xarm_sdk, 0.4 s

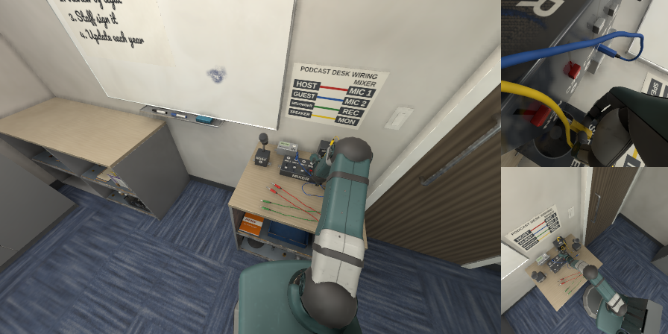R 719 -275 92, 49 -81 -32, 85 52 0, 2, tips 17 33 107, 18 55 110, 7 45 63. Base. Camera 19 171 790, 68 -1 -74, -2 -100 0
arm.set_servo_cartesian([719.1, -275.1, 92.4, -179.3, 71.2, 121.9])
arm.set_gripper_position(18)
arm.move_thumb(16.8, 33.0, 107.1)
arm.move_index(18.5, 55.0, 110.1)
arm.move_middle(6.7, 45.0, 62.5)
base.move(0.0, 0.0, 0.0)

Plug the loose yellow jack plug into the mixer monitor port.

arm.set_servo_cartesian([714.8, -271.6, 87.1, -179.5, 68.2, 121.2])
arm.set_gripper_position(0)
arm.move_thumb(18.7, 48.0, 98.1)
arm.move_index(22.5, 37.1, 97.1)
arm.move_middle(6.7, 45.0, 63.5)
base.move(-0.1, 0.0, 0.0)
